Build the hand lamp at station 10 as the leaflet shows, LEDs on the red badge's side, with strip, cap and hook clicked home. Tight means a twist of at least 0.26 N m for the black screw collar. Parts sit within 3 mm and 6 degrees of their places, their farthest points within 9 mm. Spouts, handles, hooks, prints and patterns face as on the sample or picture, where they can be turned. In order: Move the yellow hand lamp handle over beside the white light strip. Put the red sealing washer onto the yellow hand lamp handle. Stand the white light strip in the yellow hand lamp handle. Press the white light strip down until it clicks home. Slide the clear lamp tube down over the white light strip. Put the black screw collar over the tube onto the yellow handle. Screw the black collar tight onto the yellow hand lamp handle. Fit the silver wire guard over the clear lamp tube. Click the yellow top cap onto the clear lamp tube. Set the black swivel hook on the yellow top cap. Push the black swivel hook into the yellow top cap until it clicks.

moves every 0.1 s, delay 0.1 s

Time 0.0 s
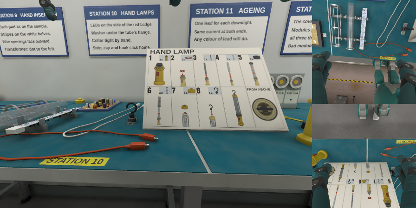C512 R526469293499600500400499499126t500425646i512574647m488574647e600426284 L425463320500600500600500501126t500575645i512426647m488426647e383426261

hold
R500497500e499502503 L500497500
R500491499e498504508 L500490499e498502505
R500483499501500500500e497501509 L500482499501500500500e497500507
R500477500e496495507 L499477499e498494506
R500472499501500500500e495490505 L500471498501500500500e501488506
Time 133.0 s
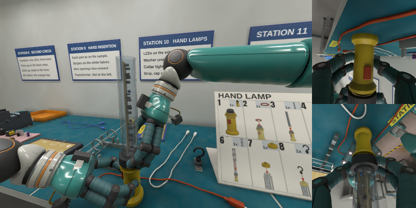C511 R488541307453586481538500407045t500468645i512530646m488531647e582493284 L486558306585544530467500594032t500524645i512476646m488476646e380498252

R500500496500541500500
R500500496500540500500e508510495
R500500497499538501500e500516496
R499500497499535501500
R499500498500529500500
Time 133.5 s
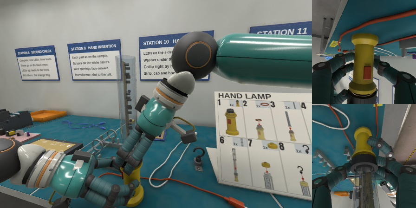C511 R488541306452586518466500406045t500468645i512530646m488531647e589495281 L486557306585544530467500594032t500524645i512476646m488476646e380498252

R499500499500521500500
R500499499500511500500
hold
hold
Rt500515496i500489497m500488497
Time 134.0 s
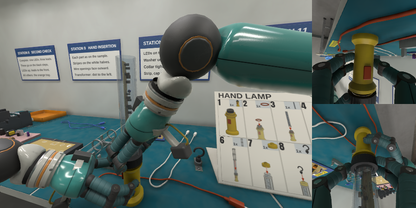C511 R488541306460586532438500421045t500468645i512530646m488531647e586498282 L486557306585544530467500594032t500524645i512476646m488476646e380498252

Rt500506499i500496499m500495499
Rt500499500i500501500m500501500
R500499500499499500500t500498500i500502500m500502500
R501499501499494500500t500497500i500503500m500503500
R501500501500487500500t500497500i500504500m500504500
R501500501500479500500t500495500i500506500m500506500
R501501502500471500500t500496500
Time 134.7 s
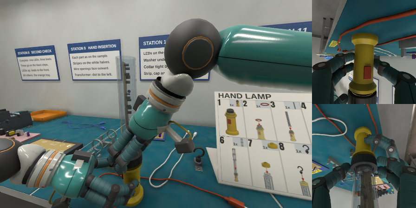C511 R488541306457586527446500416052t500464646i512533646m488534647e587497282 L486558306585544530466500594032t500525645i512476646m488476646e380498252

R501501503500466500500m500503500e506487501
R501500503500462500500i500502500
R500499504500460500500
R499500504500459500500
R498500503500460501500
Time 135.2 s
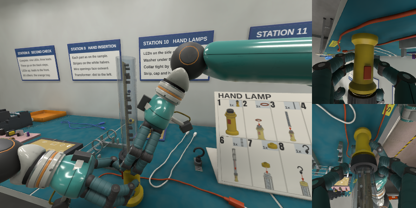C511 R488541307450586492515499401060t500461645i512538646m488539647e588492283 L486558306585544530467500594032t500525645i512476646m488476646e380498252

R498500502500464501500
R498500502501471500500
R499500502501478500500
R500500501500487500500
R500500500500494500500
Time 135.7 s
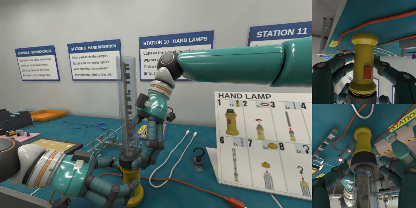C511 R487541308461586467564500423060t500461645i512538646m488539647e574492286 L486558306585544530467500594032t500525645i512476646m488476646e380498252

hold
hold
R500501500501501500500t500504500i500496500m500496500
Rt500505500i500495500m500495500
Rt500505500m500495500
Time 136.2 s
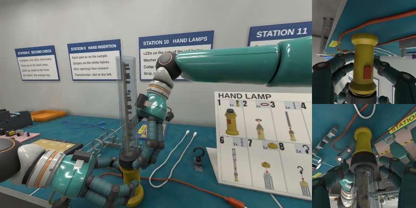C511 R487541308462586466566500425057t500462646i512537646m488537647e573492286 L486558306585544530467500594032t500525645i512476646m488476646e380498252

Rt500505500i500495500m500495500
Rt500505500i500495500m500495500
R500500500500501500500t500500499i500495500m500494500
R501500499500507500500t500499500i500499500m500499500
R501500499500514500500t500507499i500496500m500495499
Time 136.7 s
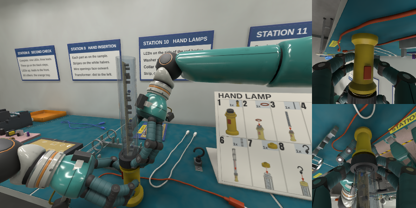C511 R487541307461586467565500424049t500465645i512531647m488531647e573492286 L486558306585544530467500594032t500525645i512476646m488476646e380498252

R501500498500523500500t500516497i500492498m500491498e523499496
R501500497500531500500t500520495i500487497m500486497
R502500496500536500500
R501500496499540500500t500519495i500486497m500485496
R500500496499541500500
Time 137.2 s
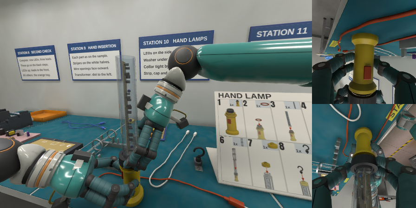C511 R488541307450586492517501401045t500468645i512530646m488531647e585492284 L486557306585544530467500594032t500525645i512476646m488476646e380498252

R500500496499540500500e508510494
R499499496500538501500e500515496
R499499497500536501500e493512499
R499499498499529500500
R499499499499520500500
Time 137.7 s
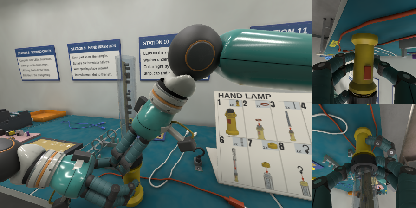C511 R488541306456586526449500414045t500468645i512529646m488531647e588496281 L486557306585544530467500594032t500524645i512476646m488476646e380498252

R499500500500511500500
hold
R501499500500501500500
hold
Rt500515496i500489497m500488497
Rt500506499i500496499m500495499
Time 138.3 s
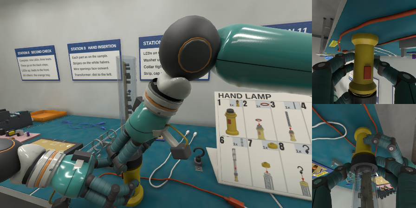C511 R488541306460586532438500422045t500468645i512529646m488531647e586498282 L486557306585544530467500594032t500525645i512476646m488476646e380498252

Rt500499500i500501500m500501500
Rt500498500i500502500m500502500
R500499500500499500500t500497500i500503500m500503500
R500500500500494500500t500496500i500504500m500504500
R501500500500488500500t500494500i500506500m500505500
R501501501500479500500t500496500
R501501502500471500500t500498500i500504500
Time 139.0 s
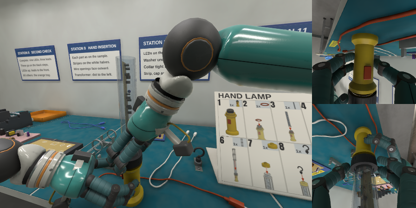C511 R488541306457586528445500416055t500463646i512534647m488536647e587497282 L486558306585544530467500594032t500525645i512476646m488476646e380498252

R501500503499466500500e506486502
R501500503500463500500
R500499504500460500500
R499499504500458500500
R498499504500460500500
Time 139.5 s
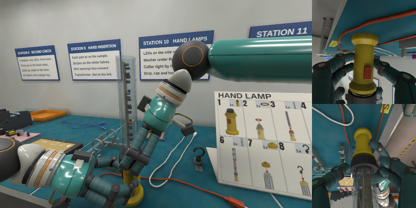C511 R488541307449586497506500400060t500461645i512538646m488538647e588492283 L486557306585544530467500594032t500525645i512476646m488476646e380498252

R498501502500464501500
R498500501501470501500
R499500501501477500500
R500500501500485500500
R500500501500494500500
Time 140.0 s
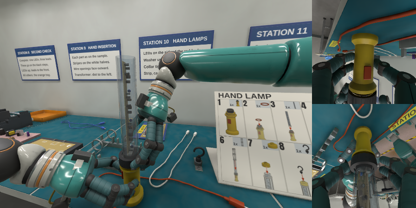C511 R487541307460586468562500422060t500461645i512538646m488538647e574492286 L486557306585544530467500594032t500525645i512476646m488476646e380498252

hold
hold
Rt500503500i500497500m500497500
Rt500505500i500495500m500495500
Rt500505500m500495500
Rt500505500i500495500m500495500
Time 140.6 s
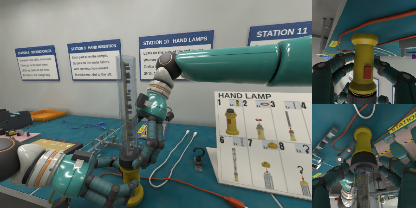C511 R487541308462586466566500425056t500463646i512536647m488536647e573492286 L486557306585544530467500594032t500525645i512476646m488476646e380498252

Rt500505500i500495500m500495500
R500500500500501500500t500501500i500495500m500495500
R500500499500506500500t500499500i500495500m500499500
R501500499500513500500t500505499i500498499m500497499
R501500498500522500500t500513497i500494498m500492498e522498495
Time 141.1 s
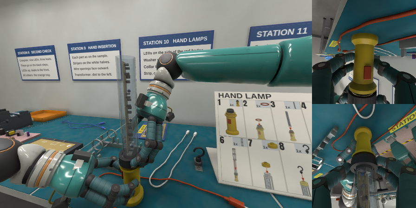C511 R487541308460586468563500423049t500465646i512531647m488532647e574492286 L486557306585544530467500594032t500525645i512476646m488476646e380498252

R501501498500529500500t500519495i500489497m500487497
R501500497500534500500t500519495i500487497m500486497
R501500496500538500500i500487497
R501500495500540500500
R501500496499539500500m500486497
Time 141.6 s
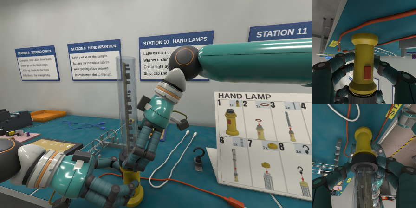C511 R488542307450586494513501401045t500468645i512530646m488531647e587492283 L486558306585544530467500594032t500525645i512476646m488476646e380498252

R500500497499537500500
R499500497499533500500
R499500498500525500500
R499499498500518500500
R500499499500510501500
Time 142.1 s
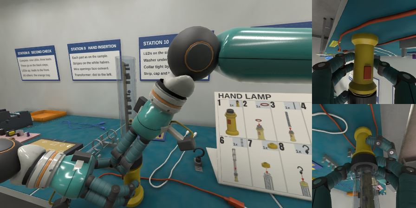C511 R488542306455586525452500412045t500468645i512530646m488531647e588492282 L486558306585544530467500594032t500525645i512476646m488476646e380498252

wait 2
Rt500514497i500490498m500489498
Rt500505499i500497499m500496499
Rt500499500i500501500m500501500
R500499500499499499500t500498500i500502500m500502500
R501499500500493499500t500497500i500503500m500503500
